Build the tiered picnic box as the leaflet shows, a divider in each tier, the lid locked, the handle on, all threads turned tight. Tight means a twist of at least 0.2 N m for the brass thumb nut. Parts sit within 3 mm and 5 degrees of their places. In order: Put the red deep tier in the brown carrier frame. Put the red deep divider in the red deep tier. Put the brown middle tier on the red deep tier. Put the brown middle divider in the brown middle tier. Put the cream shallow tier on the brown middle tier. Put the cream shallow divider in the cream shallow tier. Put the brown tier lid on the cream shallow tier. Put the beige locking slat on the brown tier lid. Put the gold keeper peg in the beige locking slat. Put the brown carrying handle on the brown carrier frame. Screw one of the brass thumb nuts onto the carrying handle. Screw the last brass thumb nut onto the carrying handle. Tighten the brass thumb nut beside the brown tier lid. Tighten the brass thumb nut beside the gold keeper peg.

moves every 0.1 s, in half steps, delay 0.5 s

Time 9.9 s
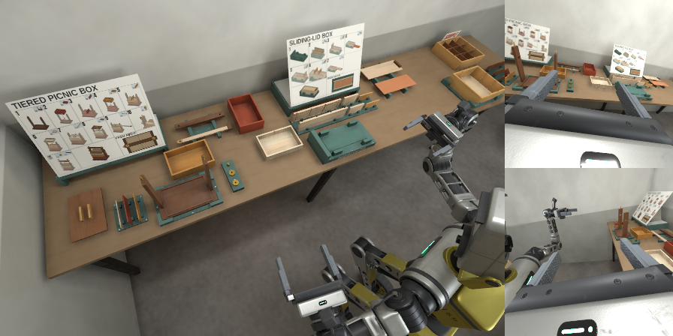C561 R645656364413507452451494587110e716720380 L538657276474507596596501526110e559724214

hold
R500496500 L500496500
R500488500e500488500 L500488500e500488500
R500478500e500478500 L500478500e501478502
R500468500e502468499 L500468500e501468502
R500458500e500458500 L500458500e499458498
R500450500e499450503 L500450500e498448494
R500454500e496454501 L500454500e499454496
R500456500e498458501 L500456500e499456498
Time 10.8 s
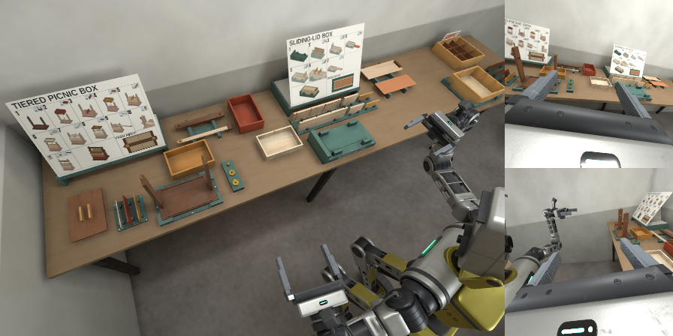C561 R645654364413507452451494587110e716719381 L538655276474507596596501526110e559723214

R500462500e500462500 L500460500e500462500
R500462500e500462500 L500462500e500462500
R500462500e500462500 L500464500e500464500
R500464500e500464500 L500464500e500464500
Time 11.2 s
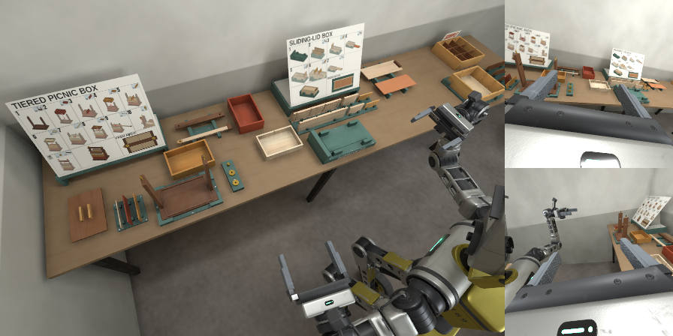C561 R645644364413507452451493587110e716710381 L538645276474507596596501526110e559714213

R500464500e500464500 L500464500e500464500
R500464500e500464500 L500464500e501464502
R500462500e500462500 L500462500e500462500
R500462500e500462500 L500462500e500462500
